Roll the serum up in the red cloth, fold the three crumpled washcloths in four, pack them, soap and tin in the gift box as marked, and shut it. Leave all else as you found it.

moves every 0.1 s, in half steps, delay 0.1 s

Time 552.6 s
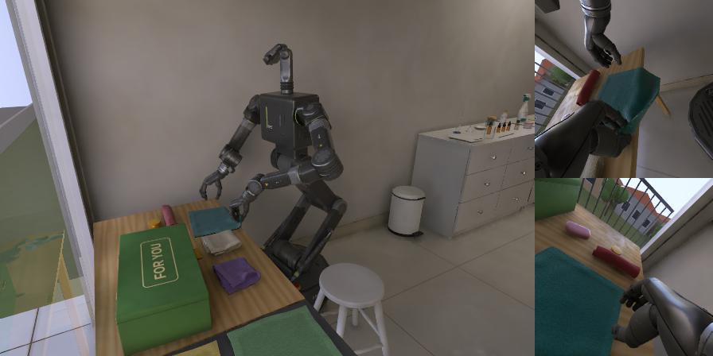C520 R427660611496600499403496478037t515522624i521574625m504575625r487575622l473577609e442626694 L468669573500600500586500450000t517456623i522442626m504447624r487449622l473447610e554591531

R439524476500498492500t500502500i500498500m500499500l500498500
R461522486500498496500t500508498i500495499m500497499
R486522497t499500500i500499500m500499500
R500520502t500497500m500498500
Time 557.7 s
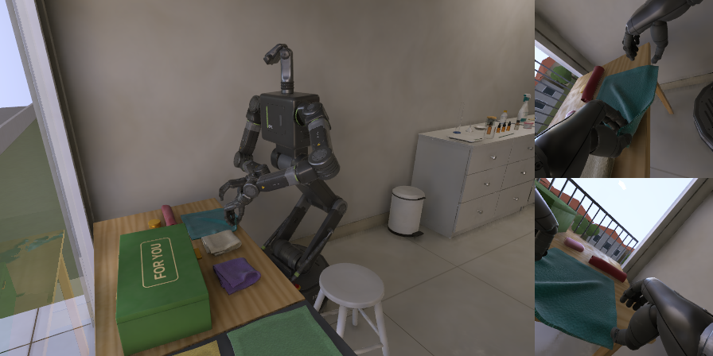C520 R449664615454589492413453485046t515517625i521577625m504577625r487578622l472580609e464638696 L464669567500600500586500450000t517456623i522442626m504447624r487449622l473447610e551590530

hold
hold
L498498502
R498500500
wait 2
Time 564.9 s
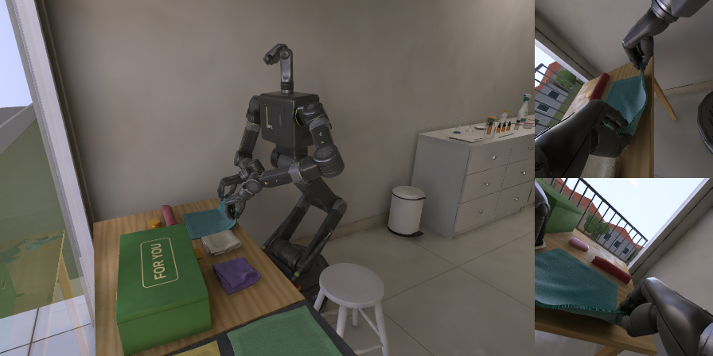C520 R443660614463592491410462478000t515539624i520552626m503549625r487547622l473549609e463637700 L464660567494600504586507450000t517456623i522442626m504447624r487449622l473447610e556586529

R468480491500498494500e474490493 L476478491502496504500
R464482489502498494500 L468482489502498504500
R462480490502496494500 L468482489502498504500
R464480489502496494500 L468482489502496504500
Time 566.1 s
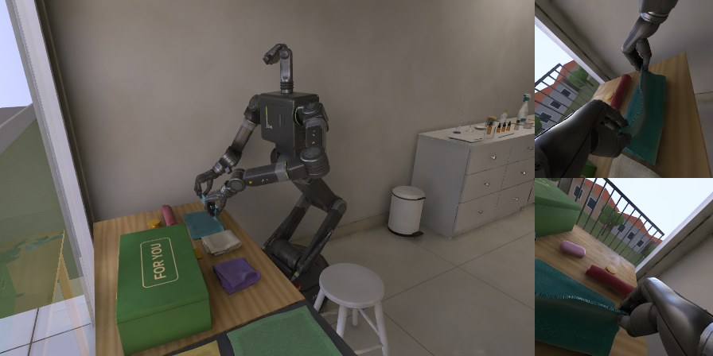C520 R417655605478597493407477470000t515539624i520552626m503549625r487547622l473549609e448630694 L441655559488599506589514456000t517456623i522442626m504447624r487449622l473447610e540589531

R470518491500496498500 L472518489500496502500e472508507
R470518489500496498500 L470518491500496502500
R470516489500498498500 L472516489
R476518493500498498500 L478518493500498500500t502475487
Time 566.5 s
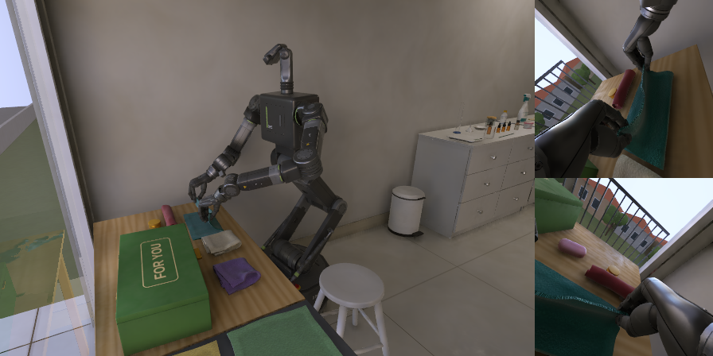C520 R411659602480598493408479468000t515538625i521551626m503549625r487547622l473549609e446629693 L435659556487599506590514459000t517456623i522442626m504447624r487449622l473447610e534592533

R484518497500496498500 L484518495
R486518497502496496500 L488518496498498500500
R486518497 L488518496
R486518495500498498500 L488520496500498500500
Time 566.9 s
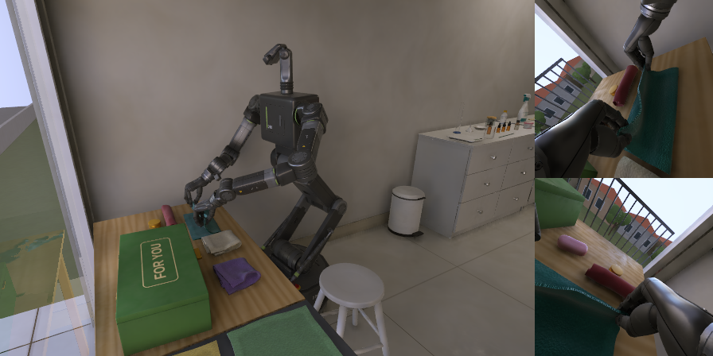C520 R407664601483598494408482466000t515538625i521551626m503549625r487547622l473549609e445628692 L431664555487599505591514460000t517456623i522442626m504447624r487449622l473447610e531594535

R488518496500496498500 L488518496
R494510498 L492510498
R498502502
hold
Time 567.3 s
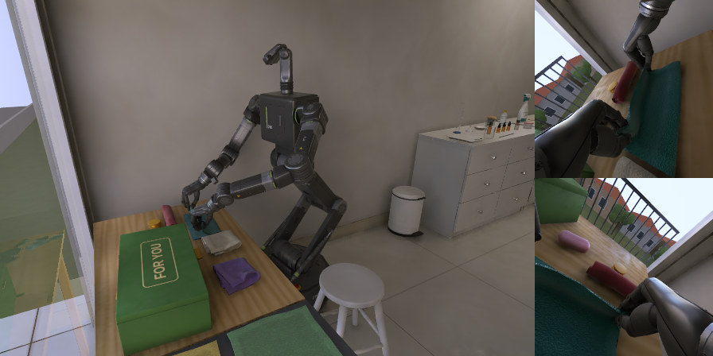C520 R405667600484598493408483464000t515538625i521551626m503549625r487547622l473549609e445628692 L429667554487599506591514461000t517456623i522442626m504447624r487449622l473447610e529596537

hold
hold
hold
R502498502
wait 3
R498502498 L498502500
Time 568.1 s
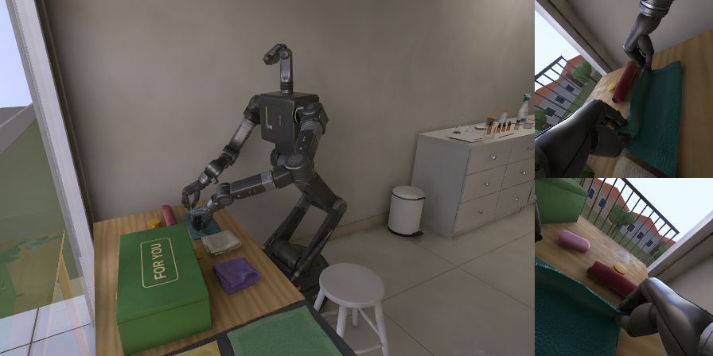C520 R405667600484598493408483464000t515538625i521551626m503549625r487547622l473549609e445628692 L429667554487599506591514461000t517456623i522442626m504447624r487449622l473447610e529596537

R492506496 L492506498
R490508496 L490508498
R490508498 L490508496
R490508498 L490508498
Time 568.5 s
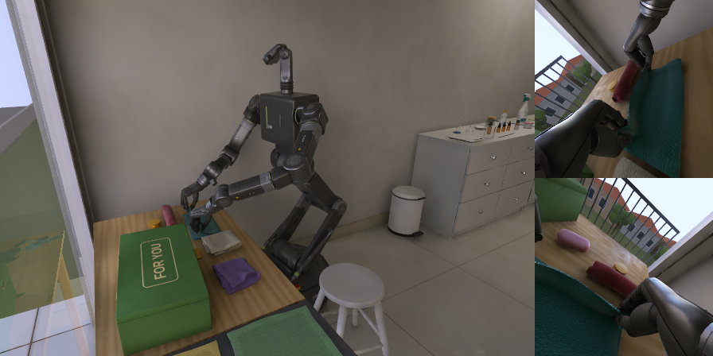C520 R403669599484598493408483464000t515538625i521551626m503549625r487547622l473549609e445628691 L427669553487599506591514461000t517456623i522442626m504447624r487449622l473447610e527598539

R490508498 L492506498
R494504498
Re494494498
R500498502500500500500 L500498502
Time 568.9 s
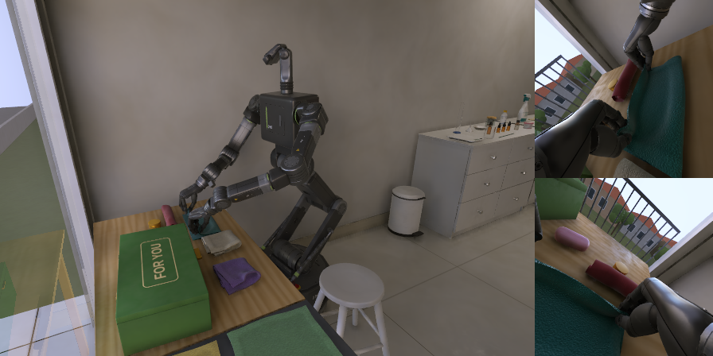C520 R401670599484598493408483464000t515538625i521551626m503549625r487547622l473549609e444628690 L426670553487599506591514461000t517456623i522442626m504447624r487449622l473447610e525599540

hold
hold
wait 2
R502496502i498480491 L500496500
R500496502t503525489i499485493m502494496r500502500l499502501 Lt501483492i498514495m500503499r500498500l499498500
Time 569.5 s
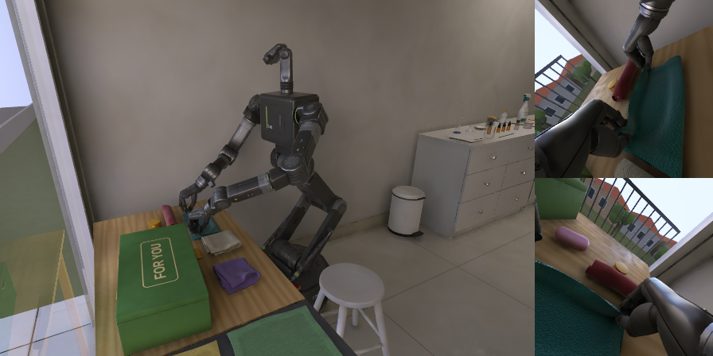C520 R401670599484599493408483464000t515538625i521551626m503549625r487547622l473549609e444627690 L426670553487599506591514461000t517456623i522442626m504447624r487449622l473447610e525599540

R500496500t501509496i500498498m501504499r500507500l499507501 L500494500t499499498i498504498m500496500r500493500l500495500
R500494500t499503500i498502500m501504500r500507500l499506500 Lt498507501i499500499m500495501r500493500
R500494500t498495500i497507499m500510500r500512501l500510500 L500494502t498515502i499494500m500489502r500490500l500493500
Rt499497501i497503499m500506500r500504500l500505500 L498496502t499511502i499497500m500494502r500496500l500494500
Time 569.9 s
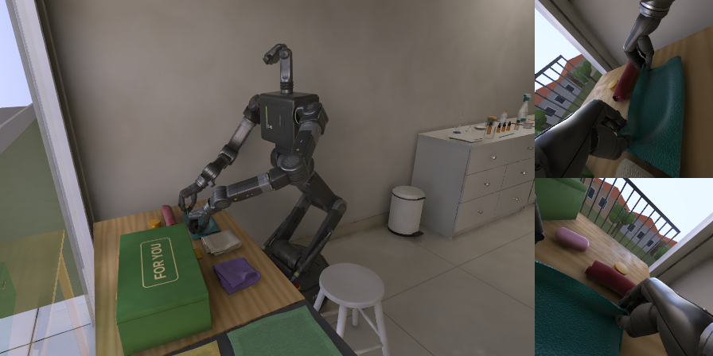C520 R401670599484599494408483464001t516539624i522556626m504554625r487555622l472556609e444627690 L426670553487599506591514461006t515462623i521441625m504441625r487442621l473442610e525599540

R498496502t499491500i498509499m500511500r500507500l500508500 L498496500t499512501i500493500m500492501r500493500l501494500
R500492502t499488500i499511500m500511500r500510499l499511500 L500494500t500508500i500493500m500493500r500492500l500490500
R500484500r500511500l499511500 L500484502l500493500
R500478500t500494500i501505500l501508500 L500476502m500497500l499494500
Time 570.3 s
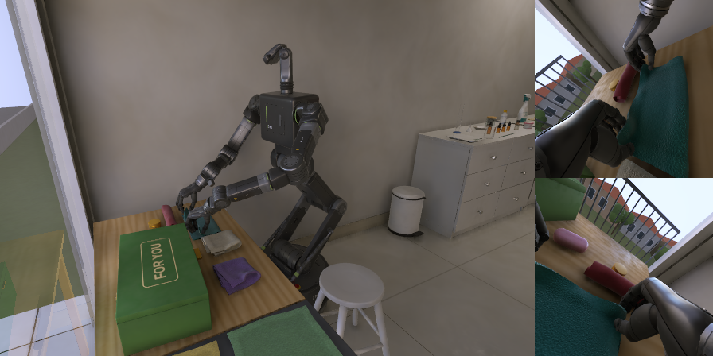C520 R401668599484599493408483464025t514527625i520567625m504567625r487566622l471568609e443627690 L425669552487599506591514461027t515474624i521433625m504432626r487432621l473432610e525598539

R498474502r500503500 L500474502
R498474502 L500474502
R498472500 L498474500
R498472500 L498472500
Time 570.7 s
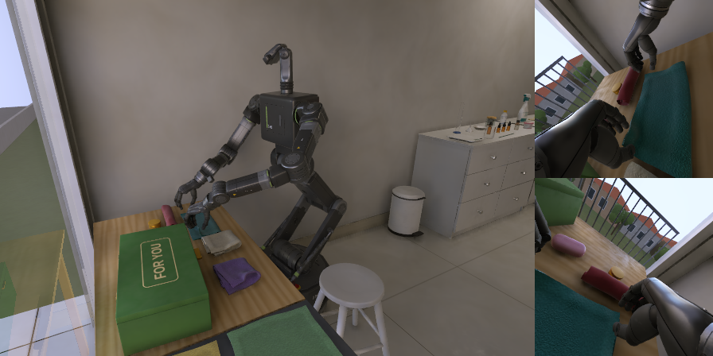C520 R400663598484599493408483464028t514526625i521568625m504569625r487569622l473571609e442626689 L425663552487599506591514461029t515475624i521432625m504431626r487431621l472430610e526595538

R498472500 L500472500t500499500
R500472500t500498500i500502500m500502500r500502500l500502500 L502472502t500502500i500497500m500497500r500497500l500497500e502480490
R496462502500498500500t500496500i500504500m500504500r500504500l500504500 L506470512498508498500t500503500r500496500l500496500
R492448502500494502500t501498500i500502500m500501500r500502500l500502500 L513466520498518498500r500498500l500497500
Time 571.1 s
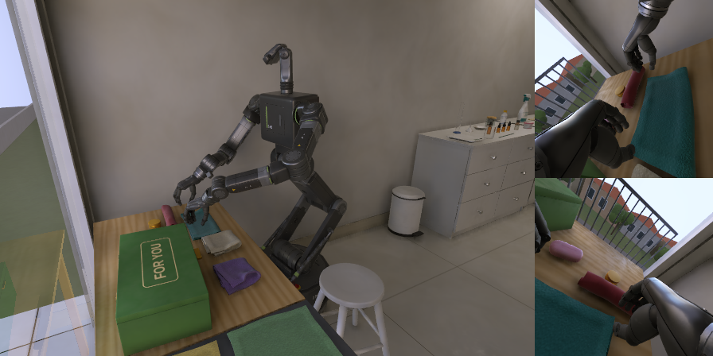C520 R400657598484598493409483463031t514524625i521570625m504570625r487571622l473573609e441625689 L425658553488599505590513459032t515476624i521429625m504429626r487429621l472427610e526592536

R488442502498492504500t501494500i500506500m500505500r500506500l500506500e474482505 L519466523498524496500t500506500i500495500m500495500r500495500l500494500
R488442500498492504500t500498500i500502500m500501500r500501500l500501500e474480505 L519464521498524496500t500502500i500498500m500498500r500498500l500498500
R490444500498492502500t500493500i500507500m500507500r500507500l500506500 L519464523498524496500t500507500i500493500m500493500r500493500l500493500
R490446502498492502500t500494500i500505500m500506500l500505500 L517468521498522496500
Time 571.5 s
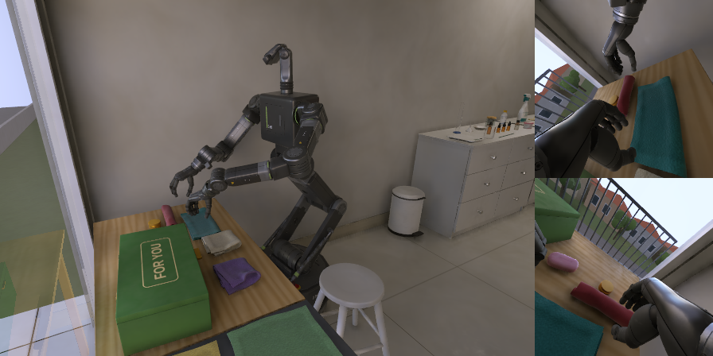C520 R397645598482598491411480458039t515520625i521574625m504574625r487575622l472576609e436621690 L429651557491599505582510443040t515481624i521426625m504425626r487425622l472423610e527589534

R496464502i500505500r500505500 L511480516498514496500
hold
hold
Rl500501500
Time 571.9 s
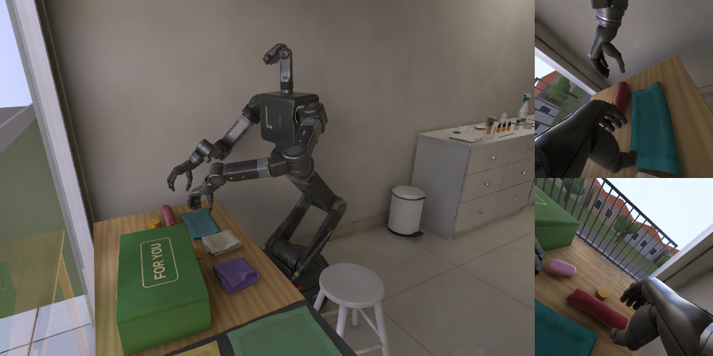C520 R397641598482598490412480456049t515515625i521579625m504579625r487579622l472581609e434620690 L430648559493600505578508438049t515485624i521421625m504421626r487421621l472419610e526587534

R496496500 Lt500501500i500499500r500499500
R480480495498500504500 L498502508498506500500
R462460490496500508500 L495506516496512498500
R453450486496500508500 L493510520496514496500
R451452486496500508500 L493510518496514496500m500499500l500499499
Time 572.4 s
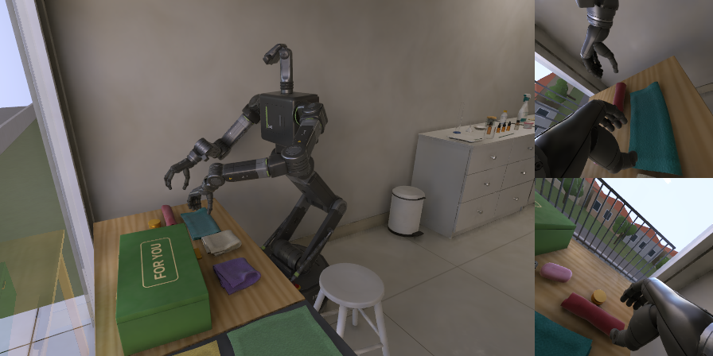C520 R391635596478597489413476457050t515514625i521579625m504579625r487579622l472582610e432616687 L429650561494600504575507434050t515486624i521420625m504421626r487420621l472419610e523588536

R453452486494500508500 L493508518494514496500
R453450486494500508500 L493508518494514496500t500501500r500499500
R453452488496500508500e477470485 L493508518494514498500
R451452488496500510500e477468485 L493510518496514498500
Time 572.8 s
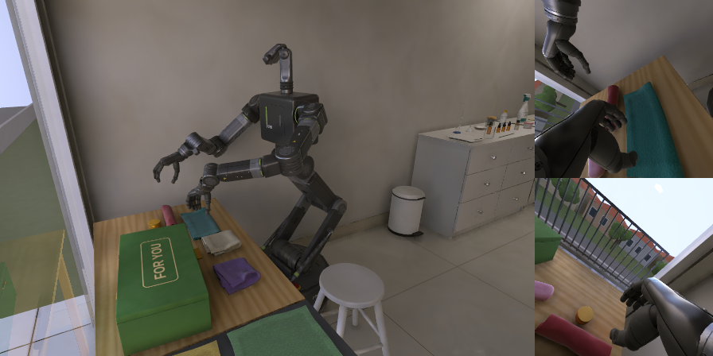C520 R380625592473595486415470457050t515514625i521579625m504579625r487579622l472582610e427611684 L428652564498600500568502426051t515486624i521420625m504420626r487420621l472418609e518589538

R443448488494498510500 L491514522498514498500
R437442486492496510500 L491518528498516498500
R433440489494494510500 L491520530500516500500
R433438489494494512500 L489520530500516500500
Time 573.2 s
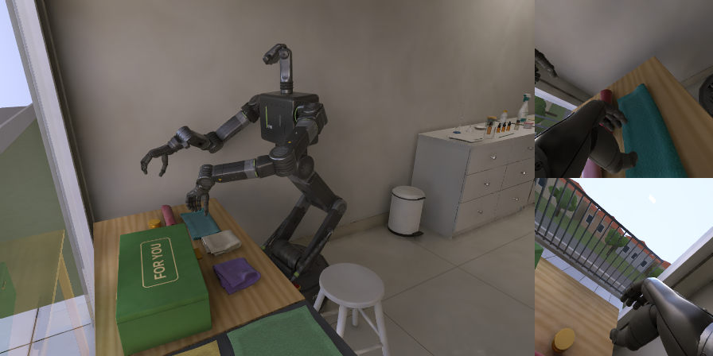C520 R367615589467593482418462457050t515514625i521579625m504579625r487579622l472582610e423604681 L426656569499600499559500419051t515487624i521420625m504420626r487419621l472418609e512591542

R433438489492494512500 L489522530500516500500
R435440489492494510500 L489522530500516500500
R435442489494494510500 L491520530500516500500
R437444488494494510500 L491520528500516502500
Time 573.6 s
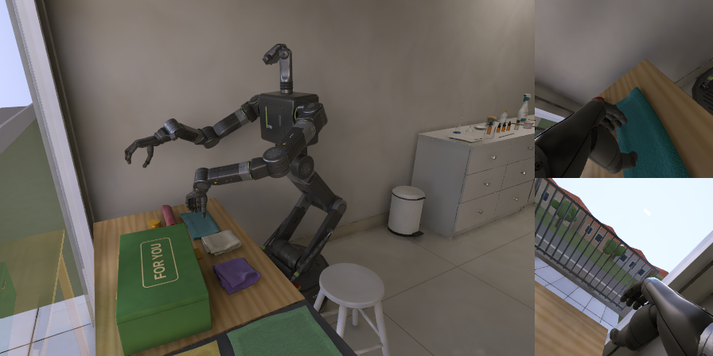C520 R352602586461589476423455455050t515514625i521579625m504579625r487579622l472582610e419595677 L423661576499600499549500413051t515487624i521420625m504420626r487419621l472418609e506594548

R464464493496496508500 L495522518
R490484498 L500522508
L502524502498500500500e490506510
L502524502
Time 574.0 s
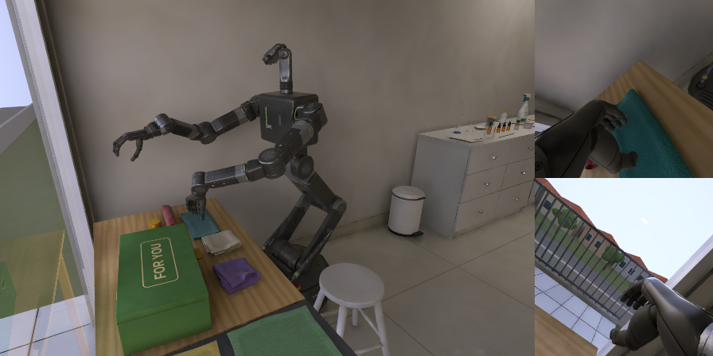C520 R345596585458587474426450454050t515514625i521579625m504579625r487579622l472582610e418592676 L422666579498600499544500410051t515487624i521420625m504420626r487419621l472418609e504596552

L500522502
L500522502
L502524502
L502522502
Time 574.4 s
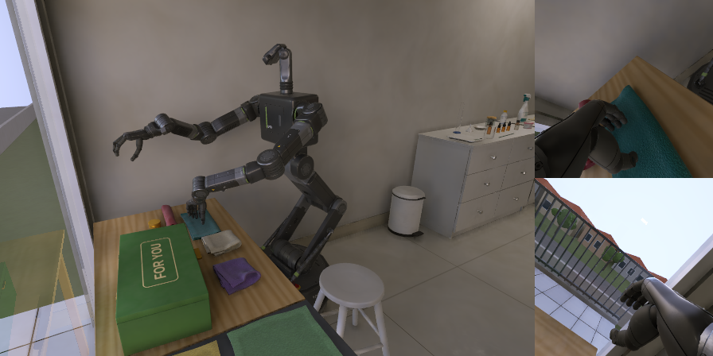C520 R345596585458587474426450454050t515514625i521579625m504579625r487579622l472582610e418592676 L422672579498600499544500410051t515487624i521420625m504420626r487419621l472418609e503599554

L502512500
Li500499500m500499500
hold
Lt500497500i500501500m500502500r500503500l500502500
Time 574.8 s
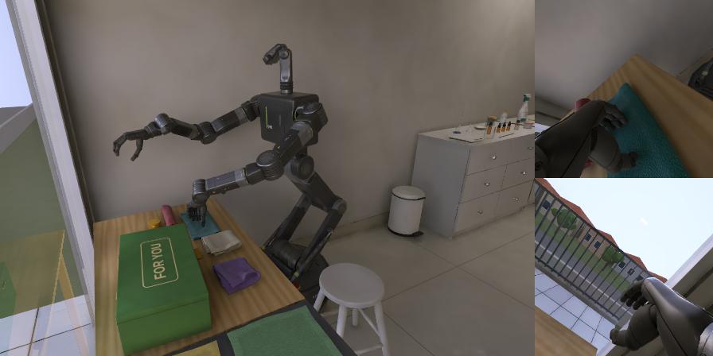C520 R345596585458587474426450454050t515514625i521579625m504579625r487579622l472582610e418592676 L422674579498600499544500410051t515487624i521421625m504420625r487419621l472418609e502599555

Lt501495500i500503500r500507500l500506500
Lt501489499i500506500m500503500
Lt501484498i500508499m500504499l501505500
L504504500t501483497i499509499m500505499r500503500l501503500
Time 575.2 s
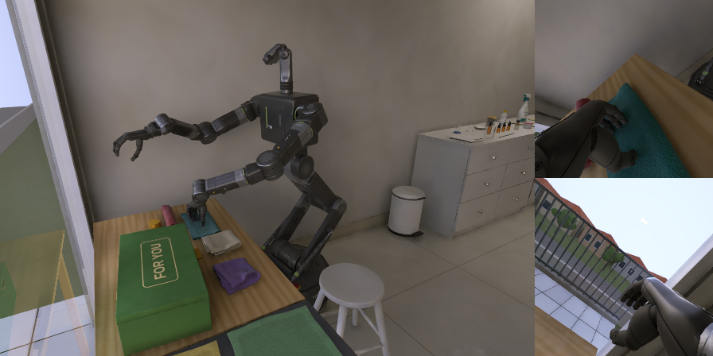C520 R345596585458587474426450454050t515514625i521579625m504579625r487579622l472582610e418592675 L421674579498600499544500410040t515479624i521424625m504423625r487426622l472424609e502599555

Lt501485497i499510498m500506499r500504500l500504500
L504504500t501489498i500509499m500506500r500505500l500504500
Lt500494499m500505500r500505500l500505500
Lt500499500m500504500r500505500l500505500
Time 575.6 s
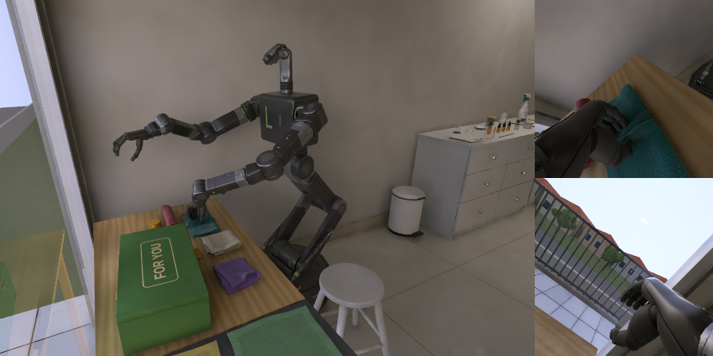C520 R345596585458587474426450454050t515514625i521579625m504579625r487579622l472582610e418592676 L421674580498600499544500410021t516466622i521431624m504429624r487431622l472428609e502600555

Lt499500501i500504500
Lt499501501m500503500r500503500l500503500
Lt500498500i500505500m500503500r500502500
Lt500491498i500508499m500505500r500503500l500503500
Lt501488497i500510498m500505499
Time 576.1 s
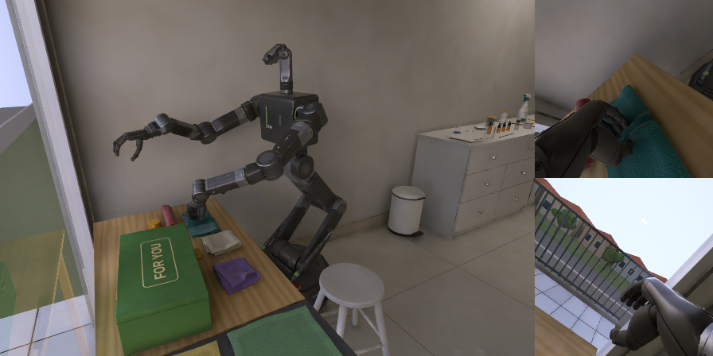C520 R345596585458587474426450454050t515514625i521579625m504579625r487579622l472582610e418592676 L421674580498600499544500410020t516467622i521432625m504432624r487435622l472433609e502599555

Lt501482493i499513496m500507498r500502500l500503500
Lt501483493i499513496m500507498r500503500l500503500
Lt501484493i499513496
Lt502484494i500513496m500505499r500503500l500502500
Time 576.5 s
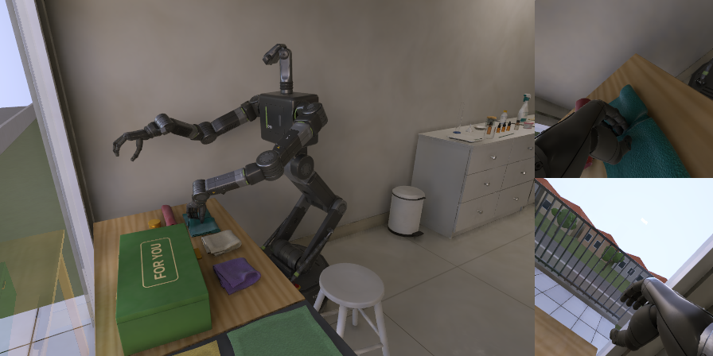C520 R345596585458587474426450454050t515514625i521579625m504579625r487579622l472582610e418592676 L421674579498600499544500410007t516460620i520437624m504438623r487438622l472436609e502600555

Lt502483493i500514496m500505499l500502500
Lt502482493i500515496m500506499r500503500l500502500
Lt502482492i499516495l500502500
Lt502481491m500506498r500503500l500503500
Lt502480491i499517494m500507498r500503500
hold
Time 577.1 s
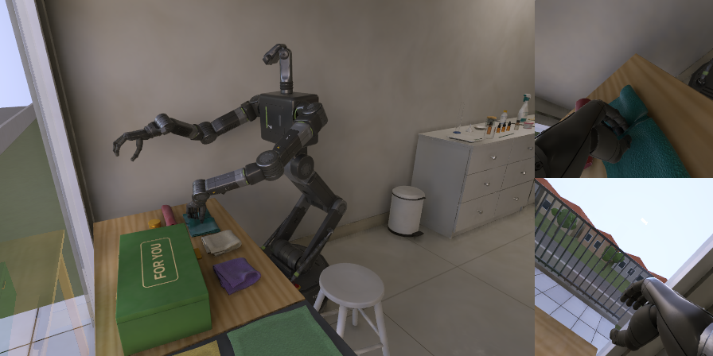C520 R345596585458587474426450454050t515514625i521579625m504579625r487579622l472582610e418592676 L421674579498600499544500410005t516459621i520438625m504440624r487442622l472440609e502600555

Ll500501500
R502498500 Lt502479490i500518494r500502500l500501500
Lm501507497
Ll501501500
Lt502478490r501502499
Lm500507497l500501500
hold
Li499518493m500508497l500501500
hold
Li499519493r500502500
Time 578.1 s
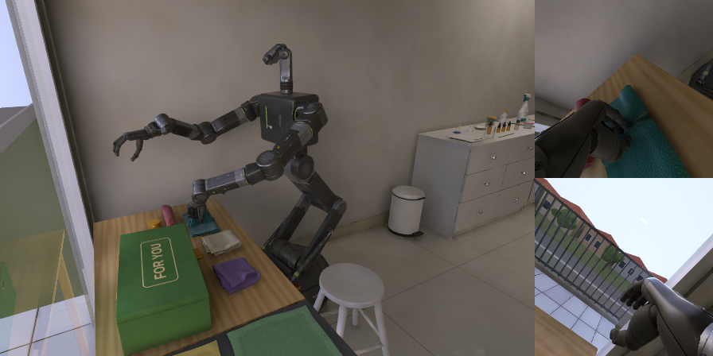C520 R345596585458587474426450454050t515514625i521579625m504579625r487579622l472582610e418592675 L421674580498600499544500410004t516459622i521439626m504442625r488445622l473444609e502599555

hold
Lt502477489
Ll500501500
R504498498
hold
R502498500
L504498498
L504488498
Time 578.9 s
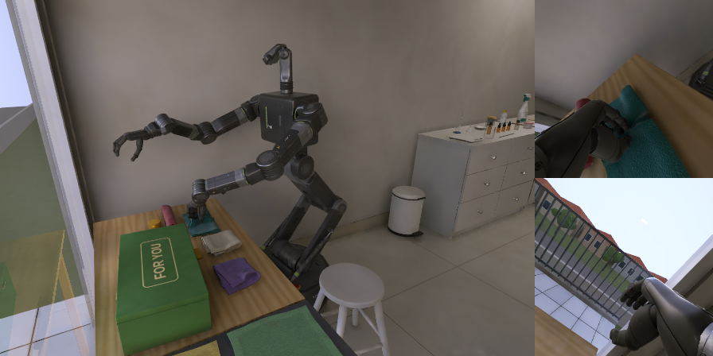C520 R345596585458587474426450454050t515514625i521579625m504579625r487579622l472582610e418592675 L421673579498600499544500410004t516459622i521439626m504442625r488445622l473445609e502599555

L504480500
L504472500
L504470500m501508497
L502470500
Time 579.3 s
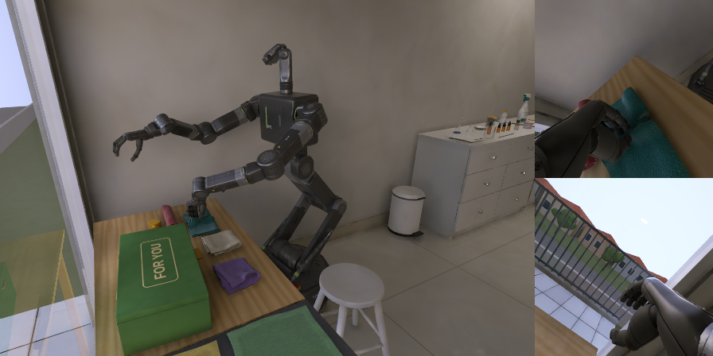C520 R345596585458587474426450454050t515514625i521579625m504579625r487579622l472582610e418592675 L422669579498600499544500410003t516459622i521439626m504442625r488445622l473445609e504597553

L502472500
L502470502
L502476502r500502499
hold
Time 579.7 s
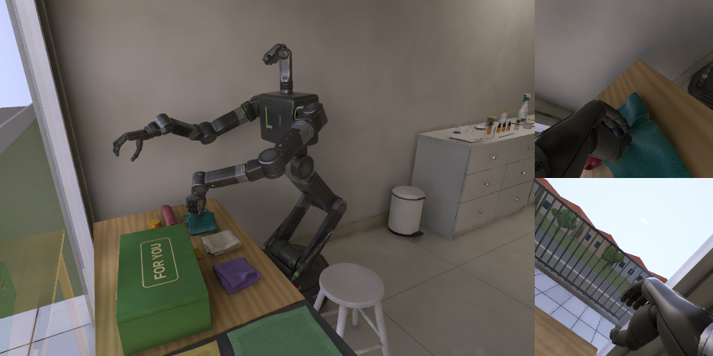C520 R345596585458587474426450454050t515514625i521579625m504579625r487579622l472582610e418592675 L422664579498600499544500410003t517459622i521440626m505442625r488445622l473445609e504595550

hold
hold
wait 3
L504498500
hold
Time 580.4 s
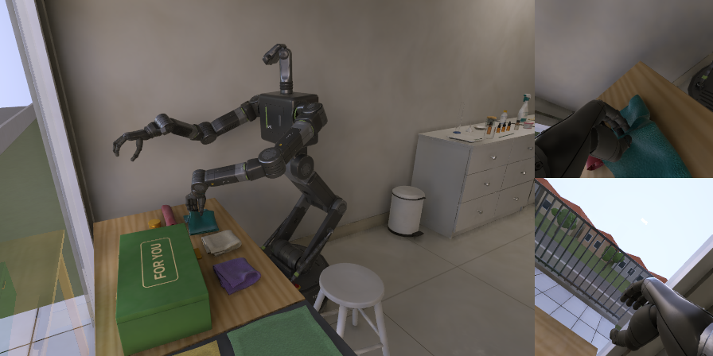C520 R345596585458587474426450454050t515514625i521579625m504579625r487579622l472582610e418592675 L422663579498600499544500410003t517459622i521440626m505442625r487446622l473445609e504595550

hold
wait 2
L506484494e502486492
L512470488500502500500
L513462483
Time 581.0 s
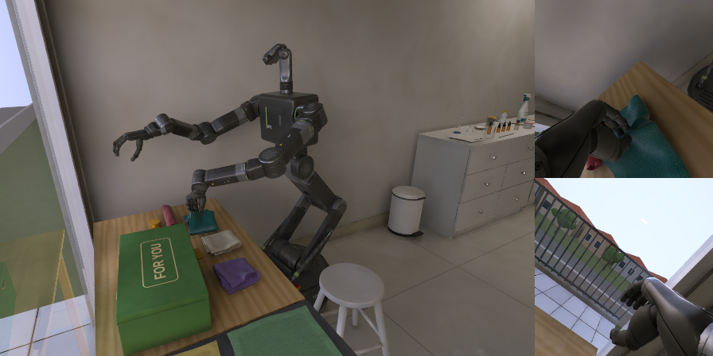C520 R345596585458587474426450454050t515514625i521579625m504579625r487579622l472582610e418591676 L422661578498600499544500410003t517459622i521440626m505442625r487446622l473445609e506593548

L515464485
L513464485
L513464485500502500500
L513464485
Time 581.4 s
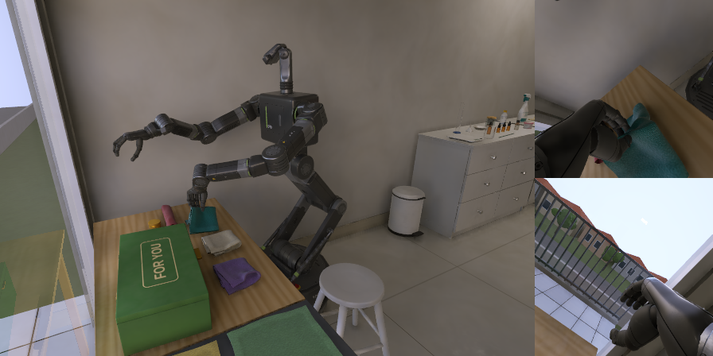C520 R345596585458587474426450454050t515514625i521579625m504579625r487579622l472582610e418592675 L425654575498600499543500410003t517459622i521440626m505442625r487446622l473445609e509590544

L513464485r500501500
L515466485500502500500
L515464485
L513464485
